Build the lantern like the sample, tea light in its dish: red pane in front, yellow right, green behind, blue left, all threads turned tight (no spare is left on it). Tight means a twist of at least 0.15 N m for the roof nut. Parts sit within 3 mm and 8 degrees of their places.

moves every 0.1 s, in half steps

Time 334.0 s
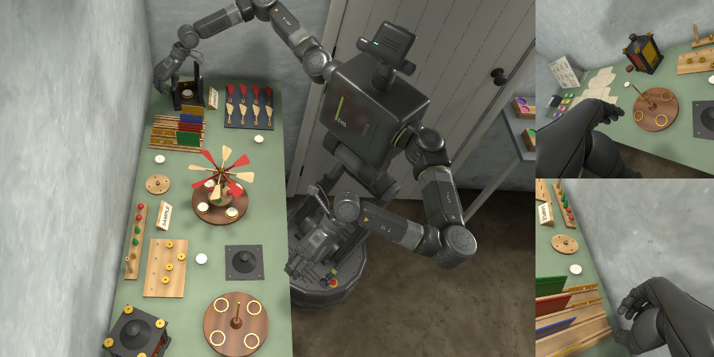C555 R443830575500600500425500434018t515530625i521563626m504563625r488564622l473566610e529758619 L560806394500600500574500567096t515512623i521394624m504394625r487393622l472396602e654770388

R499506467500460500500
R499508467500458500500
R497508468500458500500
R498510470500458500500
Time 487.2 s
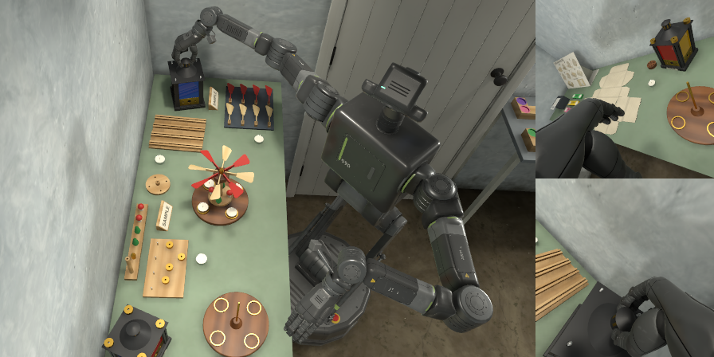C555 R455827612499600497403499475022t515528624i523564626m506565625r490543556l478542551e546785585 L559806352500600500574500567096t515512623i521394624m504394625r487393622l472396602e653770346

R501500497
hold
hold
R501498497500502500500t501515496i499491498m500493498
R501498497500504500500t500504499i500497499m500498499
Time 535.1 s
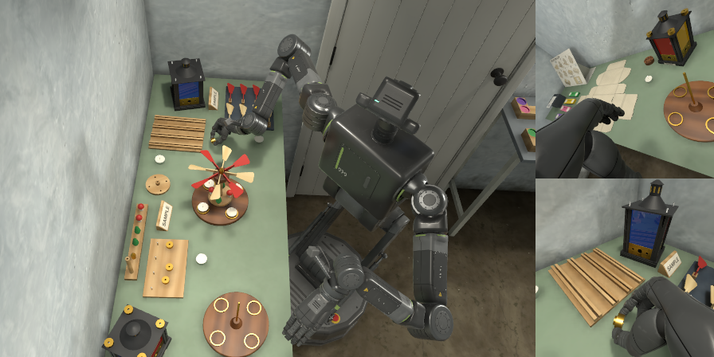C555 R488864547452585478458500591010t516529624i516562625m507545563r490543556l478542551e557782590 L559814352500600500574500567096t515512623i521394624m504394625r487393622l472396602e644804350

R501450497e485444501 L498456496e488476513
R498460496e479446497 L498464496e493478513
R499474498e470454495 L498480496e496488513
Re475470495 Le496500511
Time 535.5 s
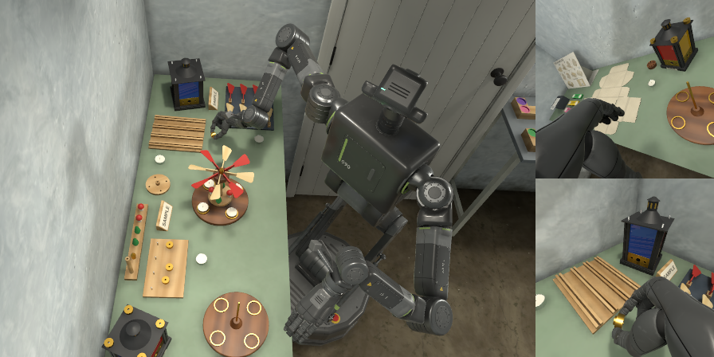C555 R488856547452585478458500591010t516529624i516562625m507545563r490543556l478542551e553771589 L559806352500600500574500567096t515512623i521394624m504394625r487393622l472396602e642800353

hold
L502500499
hold
hold
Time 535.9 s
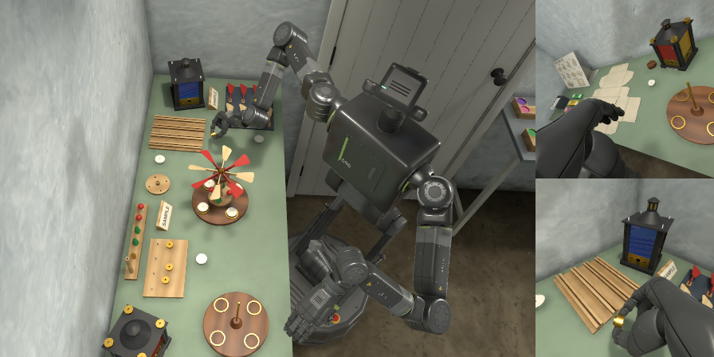C555 R488856547452585478458500591010t516529624i516562625m507545563r490543556l478542551e552770589 L559807352500600500574500567096t515512623i521394624m504394625r487393622l472396602e642801353

R498492505504498496500
R493488513508496489500
R487480524513492482500
R486474530515490477500
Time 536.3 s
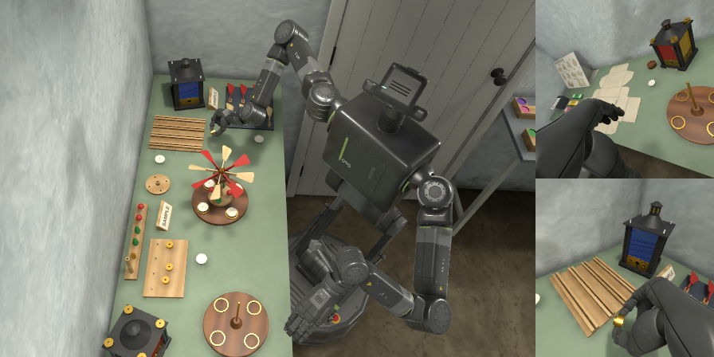C555 R487855550459589481455499589010t516529624i516562625m507545563r490543556l478542551e553767589 L559806352500600500574500567096t515512623i521394624m504394625r487393622l472396602e642801353

R484468535518488473500
R482468536521488470500
R482468536522486469500
R481470534522486469500
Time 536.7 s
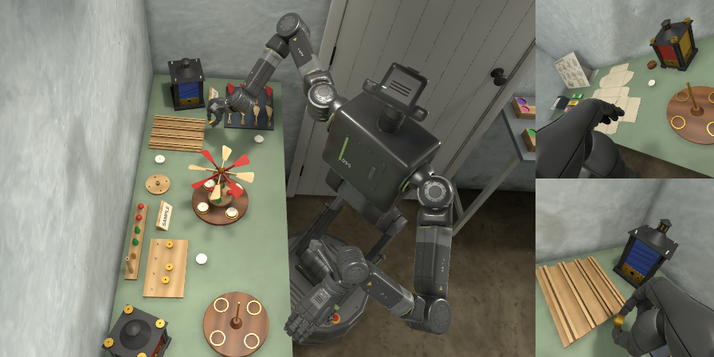C555 R485849558479597491447497585010t516529624i516562625m507545563r490543556l478542551e553761589 L559806352500600500574500567096t515512623i521394624m504394625r487393622l472396602e642801353

R481472534521486470500
R481472534522486469500
R483472533522486469500
R485472532523486470500
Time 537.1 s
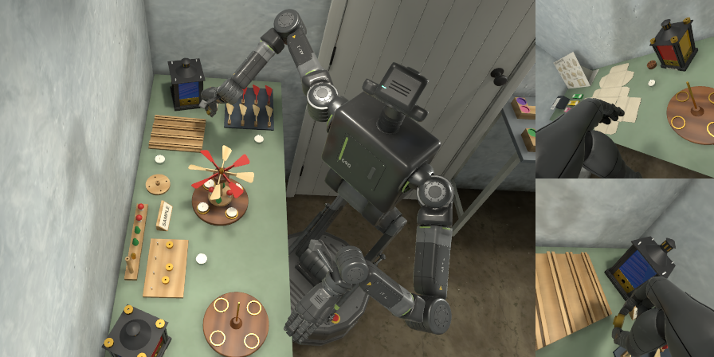C555 R482844566501600505439497579010t516529624i516562625m507545563r490543556l478542551e550757588 L559806352500600500574500567096t515512623i521394624m504394625r487393622l472396602e642801353

R484472535523486470500
R481470538524486472500e481500494
R479466544527486473500
R479462551529488477500
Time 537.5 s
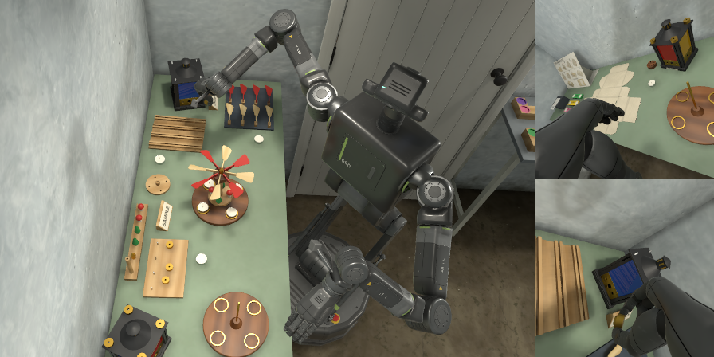C555 R479838575519596522431497572010t516529624i516562625m507545563r490543556l478542551e545757586 L559806352500600500574500567096t515512623i521394624m504394625r487393622l472396602e642801353

R479462553530488476500
R480464550530486476500
R483466547531486478500
R483470542531486478500
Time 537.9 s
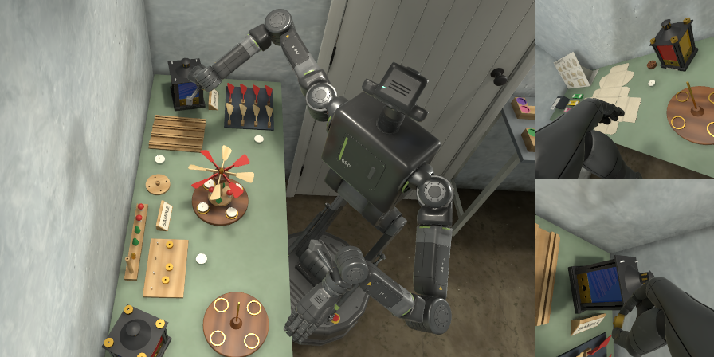C555 R475831587532584543424495564010t516529624i516562625m507545563r490543556l478542551e541755584 L559806352500600500574500567096t515512623i521394624m504394625r487393622l472396602e642801353

R485476537530486479500
R486480534530486476500
R488484530531486478500
R489488528530486479500
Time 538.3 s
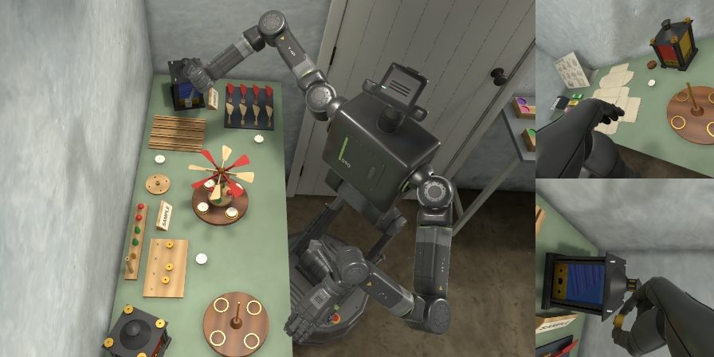C555 R472827595539567563417496556010t516529624i516562625m507545563r490543556l478542551e536756582 L559806352500600500574500567096t515512623i521394624m504394625r487393622l472396602e642801353

R489494528524488481500
R490502530520492486500
R492516524513494491500
R497526517
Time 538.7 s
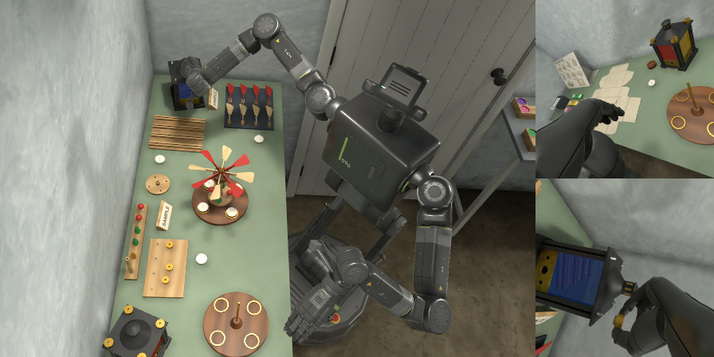C555 R470827601541553574413497550010t516529624i516562625m507545563r490543556l478542551e532757579 L559806352500600500574500567096t515512623i521394624m504394625r487393622l472396602e642801353

R499520507
hold
hold
hold
hold
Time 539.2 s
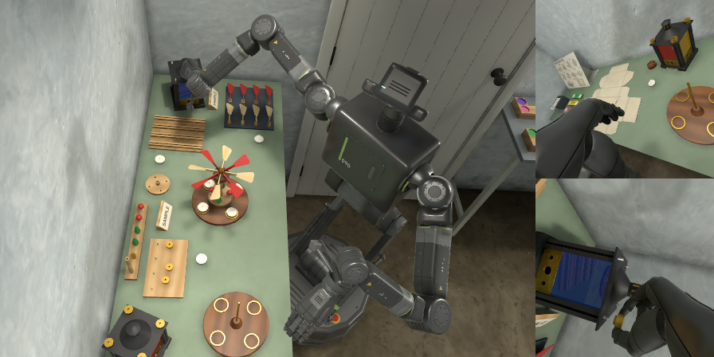C555 R470830602541553575413497549010t516529624i516562625m507545563r490543556l478542551e531758579 L559806352500600500574500567096t515512623i521394624m504394625r487393622l472396602e642800353

R499498498
R499502498
R501506497
R504508498
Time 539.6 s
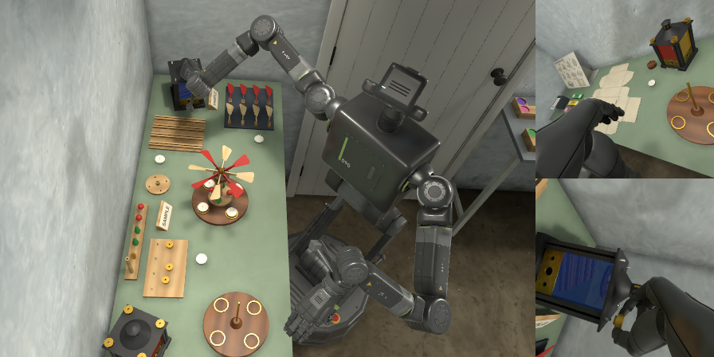C555 R470831603541553575413497549010t516529624i516562625m507545563r490543556l478542551e530758579 L559806352500600500574500567096t515512623i521394624m504394625r487393622l472396602e642801353

R502508499
R501508497
R501508497
R501498497
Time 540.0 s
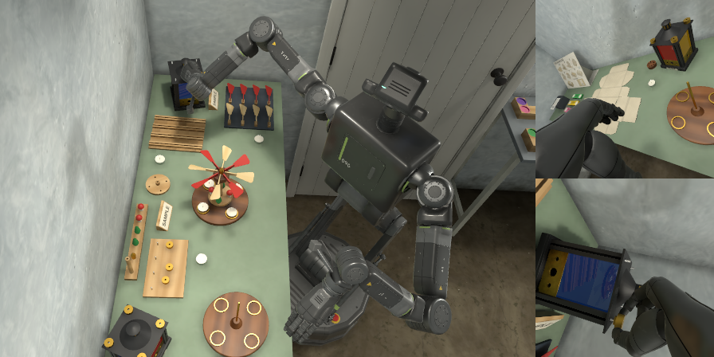C555 R470833602541553575413497549010t516529624i516562625m507545563r490543556l478542551e529759578 L559806352500600500574500567096t515512623i521394624m504394625r487393622l472396602e642800353

hold
hold
hold
hold
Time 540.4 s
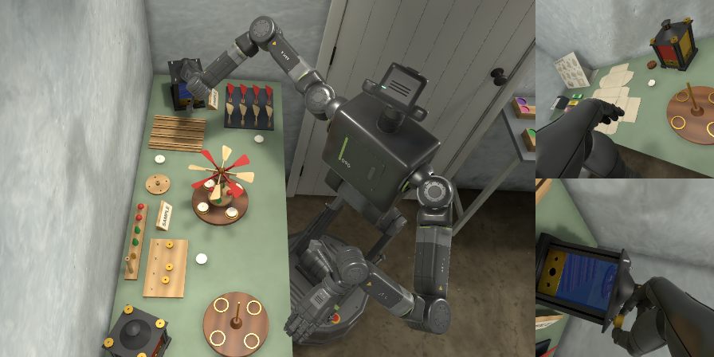C555 R470833602541553575413497549010t516529624i516562625m507545563r490543556l478542551e530758578 L559806352500600500574500567096t515512623i521394624m504394625r487393622l472396602e642800353

hold
hold
hold
R502500499
R502502499
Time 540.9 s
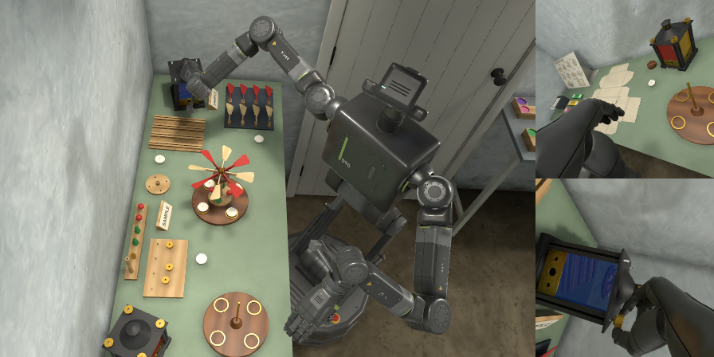C555 R470833603541553575413497549010t516529624i516562625m507545563r490543556l478542551e530758578 L559806352500600500574500567096t515512623i521394624m504394625r487393622l472396602e642800353

R502502499
R501502497
R501502497
R501502497
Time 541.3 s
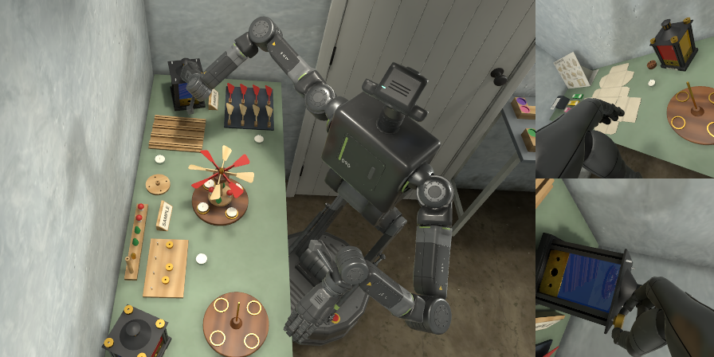C555 R470834602541553575413497549010t516529624i516562625m507545563r490543556l478542551e529759578 L559806352500600500574500567096t515512623i521394624m504394625r487393622l472396602e642800353

hold
Rt503513497i501488497
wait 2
R500498500t502509498i501491498
R500498500500502500500t501503499i501497499
Rt500499500i500501500
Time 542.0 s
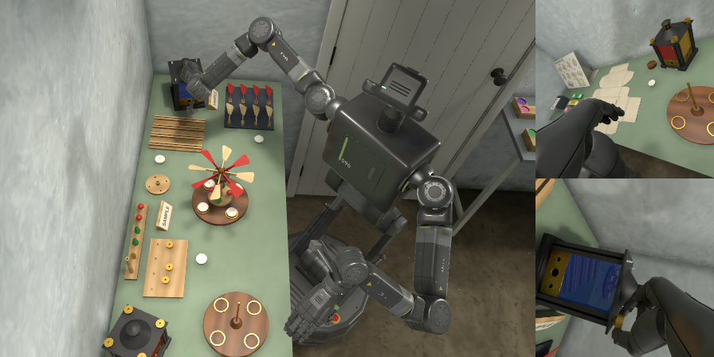C555 R470834602541553575413497549010t516528624i515562626m507545563r490543556l478542551e529759578 L559806352500600500574500567096t515512623i521394624m504394625r487393622l472396602e642800353

Rt500499500i500502500
Rt500499500i500502500
R502496499t500498500i500503500
R502484499t500494500i500507500m500500502r500499502l500499501
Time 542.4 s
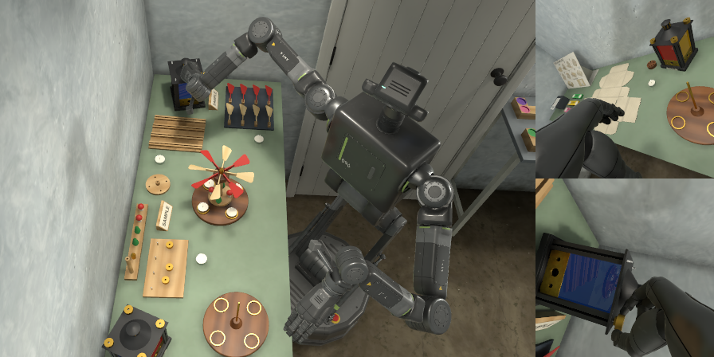C555 R470834603541553574413497550015t515526624i516565626m507545563r490543556l478542551e529759578 L559806352500600500574500567096t515512623i521394624m504394625r487393622l472396602e642800353

R502472499500498500500t500493500i499508500m500499506r500498504l501498503
R501466497496498502500t500496500m500498507r500496505l501498505
R503470496493500504500t500499500m500499507r500498506l500500504
R504474498486500507500m500500506r500500504l500500502
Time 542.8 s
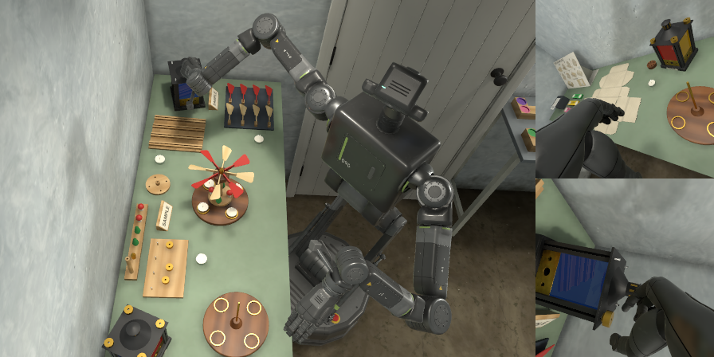C555 R470828602540556573413498550022t515521624i515572626m507543571r490540562l478540556e532757579 L559806352500600500574500567096t515512623i521394624m504394625r487393622l472396602e642800353

R504478503479498511500m500500502r500501503l500500502
R504476503470498515500m499500502r500500502
R504474503466498517500r500500502l500500502
R506472504463498521500r500500502l500500502
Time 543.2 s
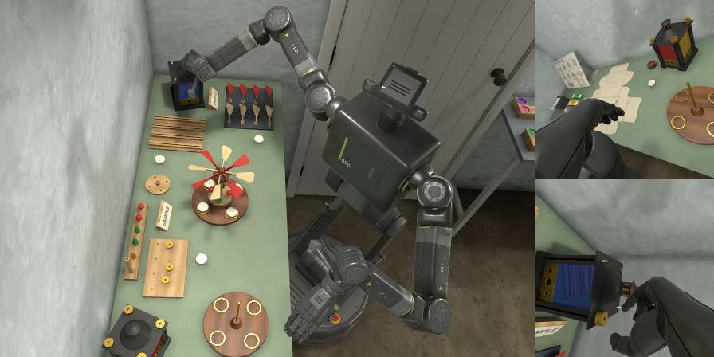C555 R470825603534571562413499549022t515521624i515573626m506543573r490540564l478540558e541752584 L559806352500600500574500567096t515512623i521394624m504394625r487393622l472396602e642800353

R504474504463498521500
R504474504463500521500m500501501
R504476503462498519500l501499501e561500519
R504474504462498519500e563506518
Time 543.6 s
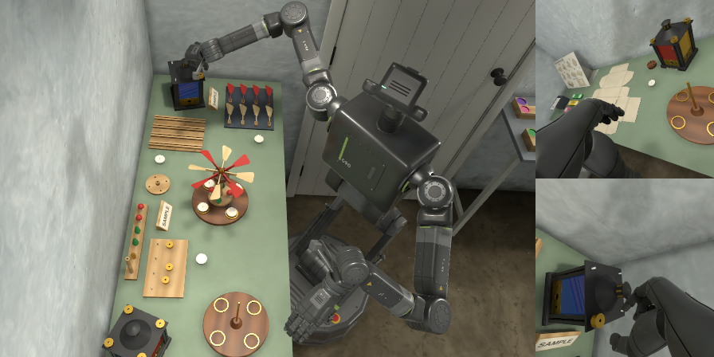C555 R470821603520590538412500548023t515521624i515573626m506544574r490541566l479539559e553749588 L559806352500600500574500567096t515512623i521394624m504394625r487393622l472396602e642801353

R504476504462498519500
R504476504465498520500
R504476504465498520500
R504478504466500517500
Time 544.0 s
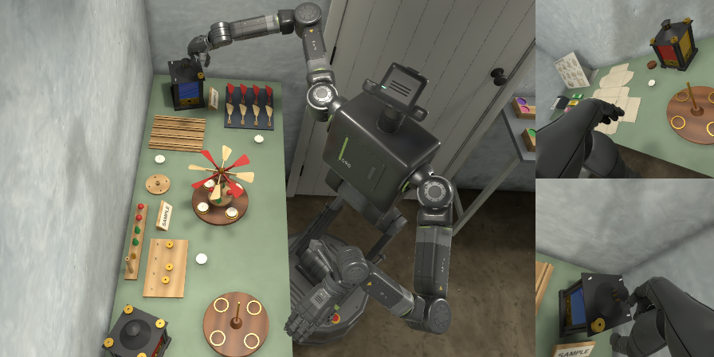C555 R471817603507599514412500547023t515521624i515573626m506544574r490540566l479539560e565751590 L559806352500600500574500567096t515512623i521394624m504394625r487393622l472396602e642801353

R504482503471500514500
R503486501479498511500
R502490499486498507500
R501494497493500504500
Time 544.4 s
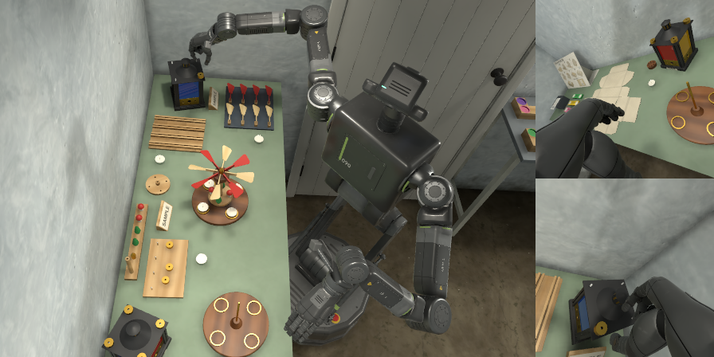C555 R471815604500600500411500546023t515521624i515573626m506544574r490540566l479539560e570754591 L559806353500600500574500567096t515512623i521394624m504394625r487393622l472396602e642801353

hold
R500498496500500500500
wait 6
Rt500499500i500501500m500500501
Rt500493501i501509501m500501511
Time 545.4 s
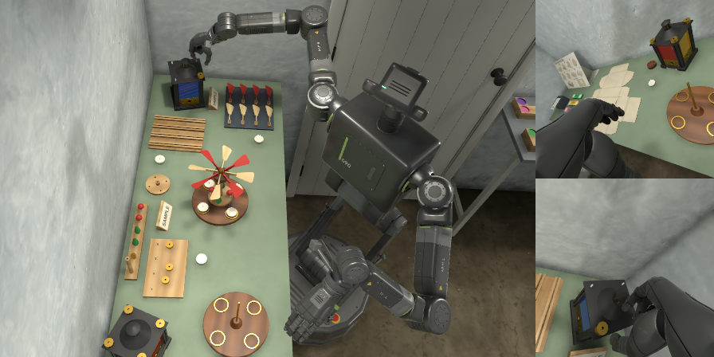C555 R471815603500600500411500546023t515521624i515573626m506544574r490540566l479539560e571754591 L559806352500600500574500567096t515512623i521394624m504394625r487393622l472396602e642801353

Rt500481501i503520501m499513533
Rt500472499i507527499m499543547
Rt500474497i506520498m498557538
Ri506514497m501549517
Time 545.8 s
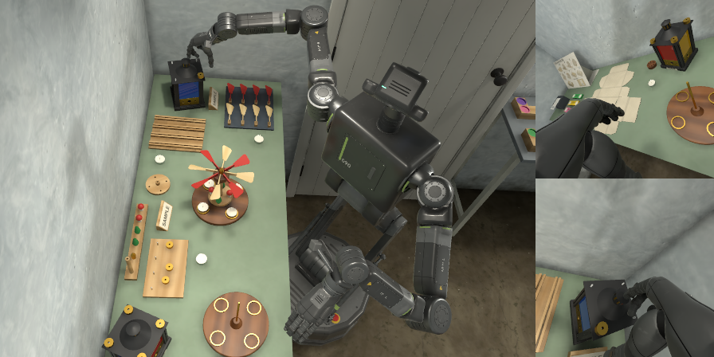C555 R471815603500600500411500546068t515499625i520597626m505567617r490540566l479539560e571754591 L559806352500600500574500567096t515512623i521394624m504394625r487393622l472396602e642801353

Rt500493499
Ri502503499m502510499
Rm501504500
R500500496t500508501i500493501m501496500
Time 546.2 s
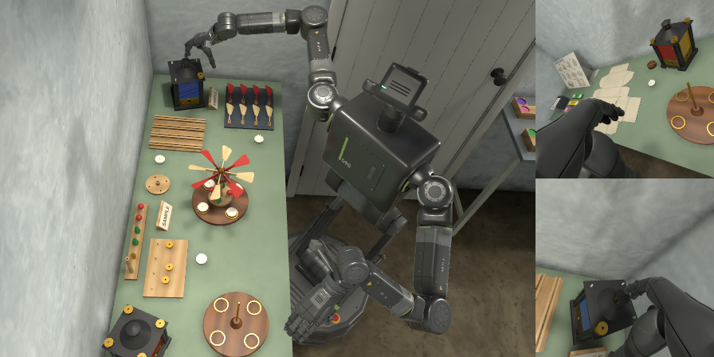C555 R471815603500600500411500546096t515488623i524606624m506606625r490540566l479539560e571754591 L559806352500600500574500567096t515512623i521394624m504394625r487393622l472396602e642801353

R500510496t500511501i500488501m500489500
R501524497t500513501i500485501m500488500
R499534498t500513500i500487500m500487500
R499540498t500513500i500487500m500488500
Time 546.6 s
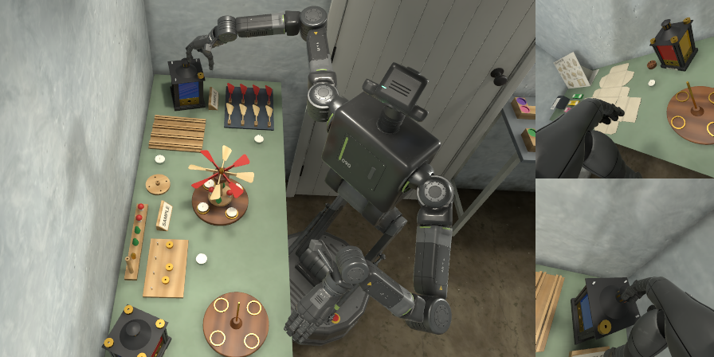C555 R471819603500600500411500546075t515502624i524590625m506593625r490540566l479539560e570755592 L559806352500600500574500567096t515512623i521394624m504394625r487393622l472396602e642801353

R501536497t500513500i500488500m500488500
R501526497t500514500i500488500m500488500
R501512497t500511500i500489500m500488500
Rt500509500i500495500m500489500
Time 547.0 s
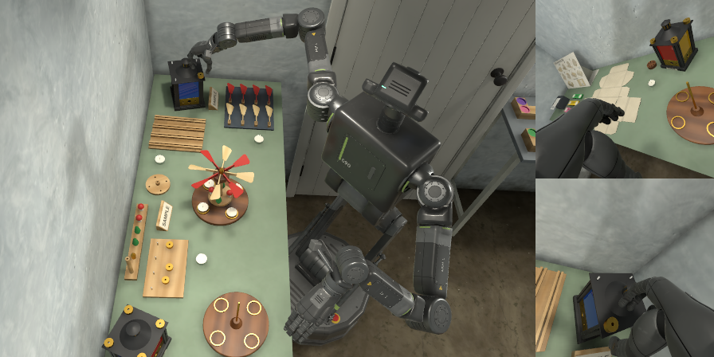C555 R471825603500600500411500546043t515518624i524575625m506578625r490540566l479539560e569757592 L559806353500600500574500567096t515512623i521394624m504394625r487393622l472396602e642801353

Rt500502500i500496500m500495500
Rt500502500m500497500
Rt500502500i500497500
R498506496t500501500i500499500
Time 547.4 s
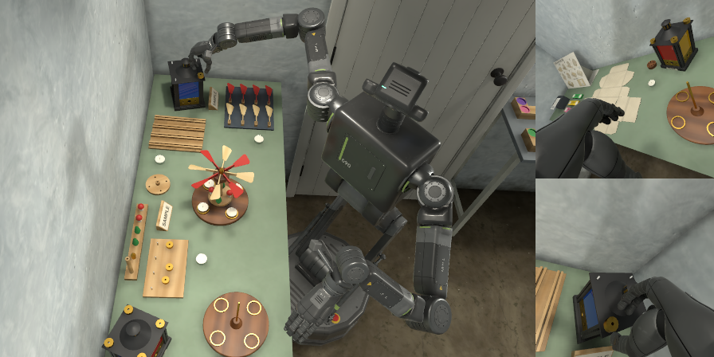C555 R471825603500600500411500546034t515522624i524570625m506571625r490540566l479539560e569757592 L559806352500600500574500567096t515512623i521394624m504394625r487393622l472396602e642801353

R498516496500502500500t501508498i499496499m500496499r500500499l500501499
R498524496t500501500i500501500m500499500r499500500l500501500
R499522498t500499500
R501522497t499502501i500497501m500496501r500500501
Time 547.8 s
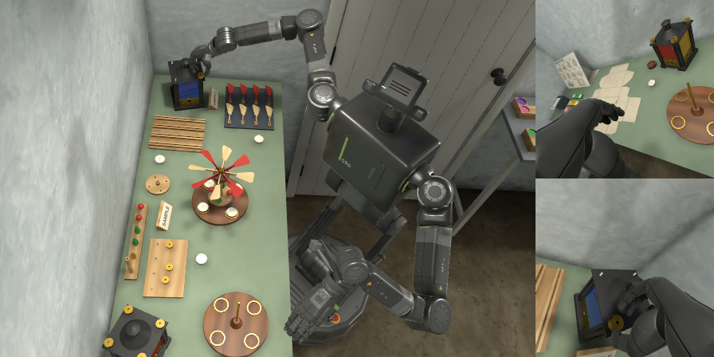C555 R471830604500600499412500547031t515524624i524570625m506570625r490540566l479540560e568758592 L559806352500600500574500567096t515512623i521394624m504394625r487393622l472396602e642801353

R501520497i500496500l500499500e498512501
R500514496t500504500i500495500m500495500e498512501
R498506496t500505500i500495500m500495500
Rt501504499i500498499m500498499r500500499
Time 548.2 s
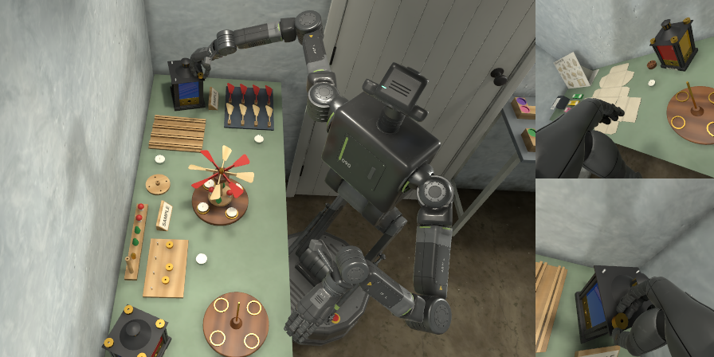C555 R471833603500600499412500547020t515529624i524564626m506563626r490540566l479539560e567760592 L559806353500600500574500567096t515512623i521394624m504394625r487393622l472396602e642801353

Rt501514496i499493498m500494497r500500497l500501498
Rt502523491i499490496m499490495l501500497
Rt503525490i498488496m499489495r500500497l501501497
Rt503525490i498488496m500488495r500500497l501501497
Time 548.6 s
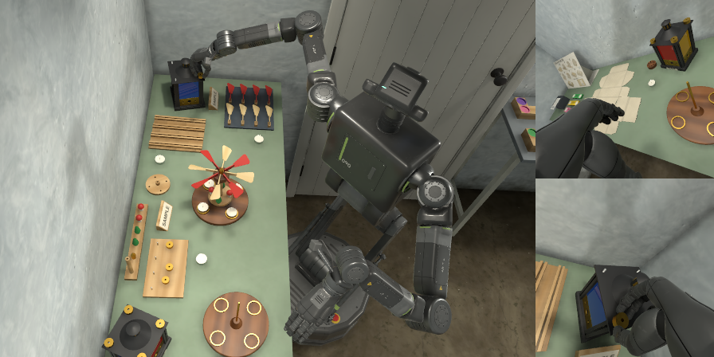C555 R471833603500600499412501547016t515532623i524563625m505562624r490540563l479539557e567760592 L559806352500600500574500567096t515512623i521394624m504394625r487393622l472396602e642801353

Rt503528488i498487495m500487494r500500497
Rr500500497l500500498
R498496496500506500500t503526490i498488496m500488495r500500497l500500498
R498498496500538500500t502524490m500489495l500500498e487516500
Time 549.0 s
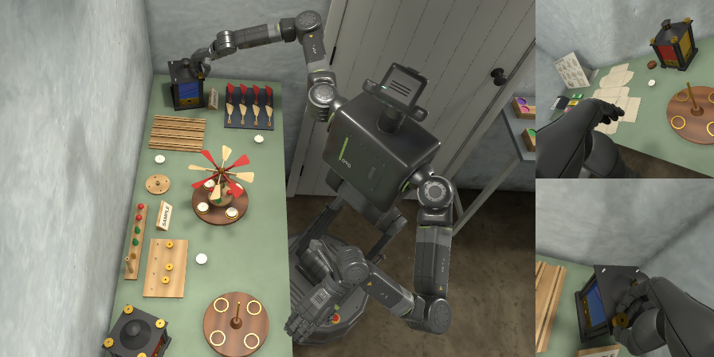C555 R471833603500600499414501550016t515532624i524562624m506562624r490540559l479540554e567760592 L559806352500600500574500567096t515512623i521394624m504394625r487393622l472396602e642801353

R500498496500572500500t502521492i498490497m500490496r500501497l500501498
R499498494500598500500t502520493i498491497m499491496l500501498
R497498495502612499500t502518494i498492498m500491497e424512487
R498498496502618499500t502517495m500492497r499501499l500501499
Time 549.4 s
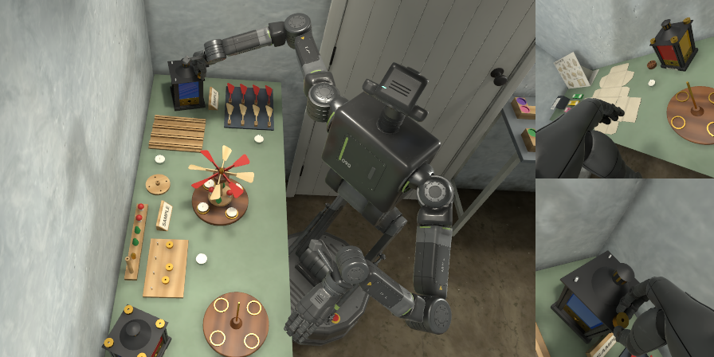C555 R471833603500600500464500593016t514532623i524563625m506563625r491541557l478541552e558763591 L559806352500600500574500567096t515512623i521394624m504394625r487393622l472396602e642801353

R498498496500620500500t503516495
R498498496500618500500t503516495i499493498r499501499
R498498496499618498500t503514495i499494498m500493497
R498498496501618497500t501506498i499497499m500497499
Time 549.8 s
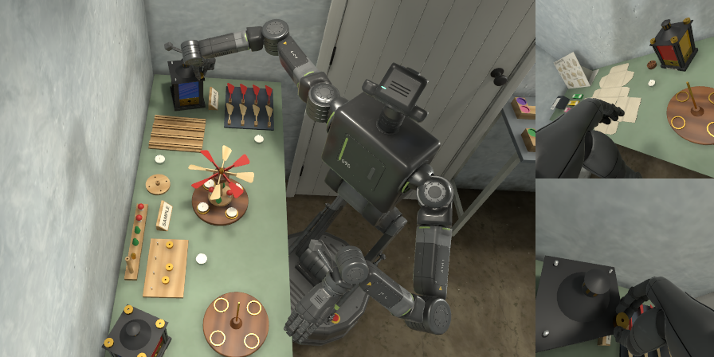C555 R470833603499600499544501590016t514532624i524563625m506563625r490542556l478542551e539766584 L559806352500600500574500567096t515512623i521394624m504394625r487393622l472396602e642801353

R498498496501616497500t500499500i499500500m500501500
R499498494503556496500t500499500i500501500
R499498494506474495500t501499500i500502500m500502500
R502498495508414494500t501498500i500502500m500501500e559494538
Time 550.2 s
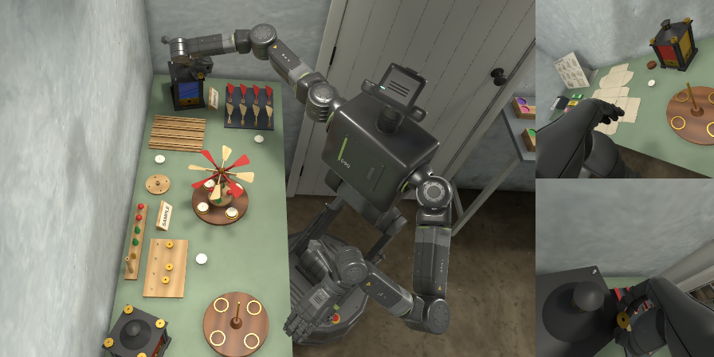C555 R470833603502600502567498574020t513530624i524565625m506565625r490542556l478542551e529767578 L559807352500600500574500567096t515512623i521394624m504394625r487393622l472396602e642801353

R504498496511394495500t500496500i500503500m500502500
R504498496510392497500t500497500m500502500
R504498496511394499500t500497500i500501500r500499501e591480539
R503498496507394501500r500500502l500500503
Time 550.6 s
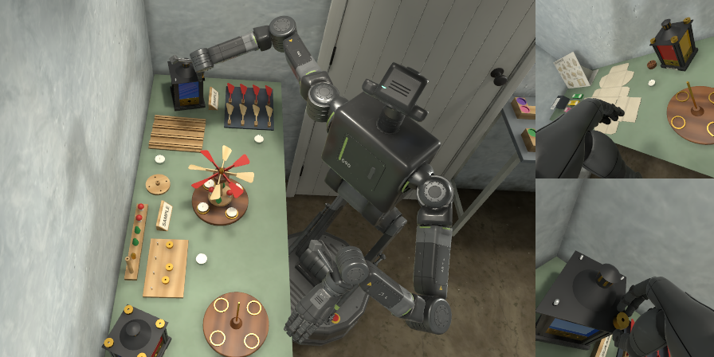C555 R470833603499599511489489599026t514526624i524568625m506568625r490542557l478542551e545764587 L559806352500600500574500567096t515512623i521394624m504394625r487393622l472396602e642801353

R504498498504394500500t501500501m500499500r500498510l501497509
R505496502500394500500t501503501i500496500m500495500l501497508
R505496502498394501500e592480514
R504498500498400501500t501505500i500496500m500495500
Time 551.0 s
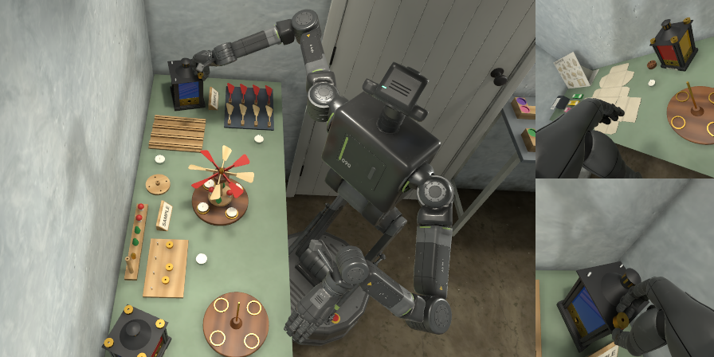C555 R471833603492599508425489565021t515529625i524565625m506564625r490540566l479539560e565759592 L559806352500600500574500567096t515512623i521394624m504394625r487393622l472396602e642800353

R502500499498410501500t501504499i500499500m500499499
R499498498499460503500t502514496i499493498m500494497r500501498l500501498
R498498496499528503500t502523491i498488496m500489495r500500497l501500497
R497496495498578501500t502524491i498487496l501500497
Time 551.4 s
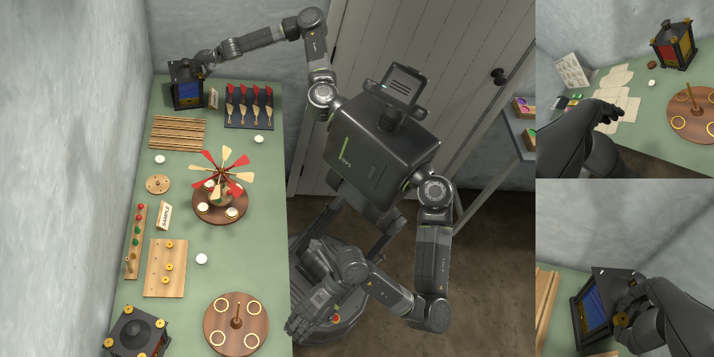C555 R471834603491599506417489555016t514533623i524564625m506563625r490540564l479539558e569756592 L559806353500600500574500567096t515512623i521394624m504394625r487393622l472396602e642800353

R496496496500600500500t503524491m500488495r500500497l501500497
R494496496501610502500t504523491i497487496r500500497
R494496496501612502500t504522491i497489496l500500498
R494496496500612500500t504520492i498491497m499490496r500501497l500500498
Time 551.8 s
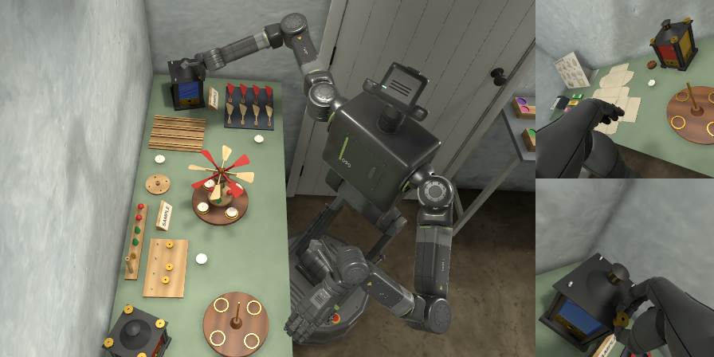C555 R471834603496599511474489596015t514533623i524563625m506563624r490540561l479539555e555762590 L559806352500600500574500567096t515512623i521394624m504394625r487393622l472396602e642800353

R495496498502610499500t504518493i498492497m499491496l500501498
R495496498502612499500t504517494m499492497r500501497l500501498
R497496499502612499500t504515495i499493498m500493497
R497496499500606500500t502507498i500497499m500497499r500500499
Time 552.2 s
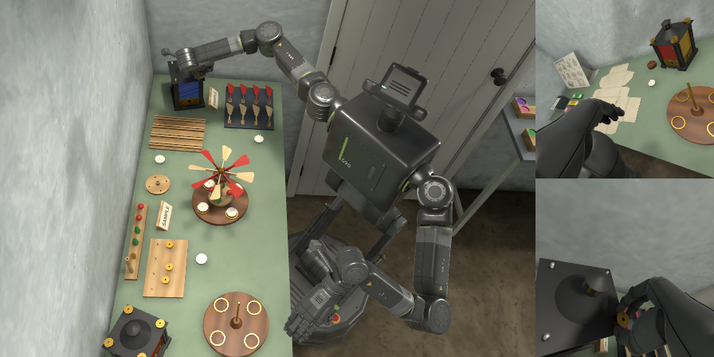C555 R470834603505599510546488588016t514533623i524564625m505563624r490541558l479540553e534766581 L559806352500600500574500567096t515512623i521394624m504394625r487393622l472396602e642800353

R497496499500600500500t499500500i501500500m501500500r500500501l500499501
R499494498500566500500t500499500i500501500m500501500
R500496496500496500500t500499500i500502500m500502500
R504496496500436500500t501498500i499502500m500501500e555498544
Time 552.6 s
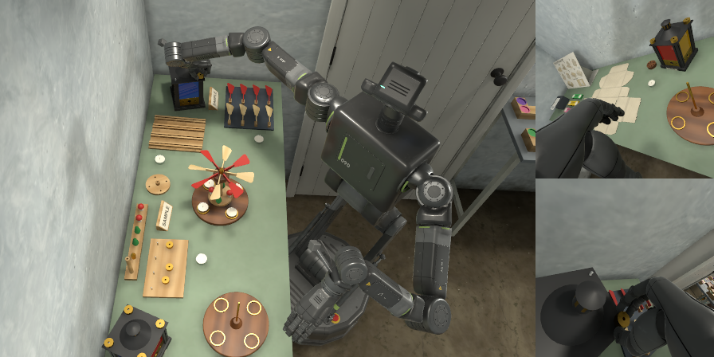C555 R470834603508599509565489575020t513531623i524566625m505566625r490541559l478539554e524767574 L559807352500600500574500567096t515512623i521394624m504394625r487393622l472396602e642800353

R507496496500406500500t501497500i499502500m500502500
R506496499500398500500e595490555
R505496497500394500500m500501499
R503498496500392500500m500499500
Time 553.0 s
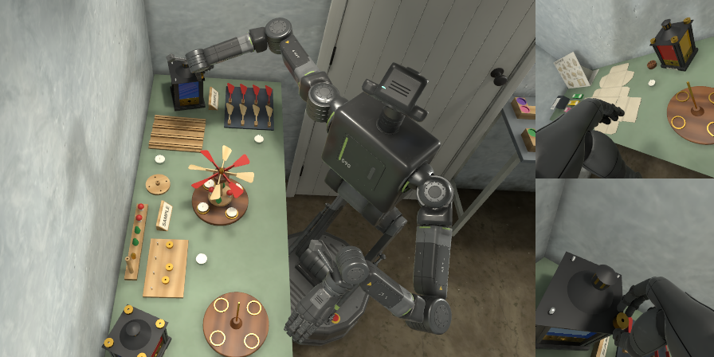C555 R470833603500599512501488599024t514528623i524567625m505567624r490541559l478539554e542765586 L559806352500600500574500567096t515512623i521394624m504394625r487393622l472396602e642801353

R504498498500392500500t500499500m500499500r500500502l501500502e607480536
R506498499500392500500t501501501i500497500m501498501r500499507l501500506
R506498499498394501500t501502501i500496500m501496500
R504498500498396501500i500496500m501496500
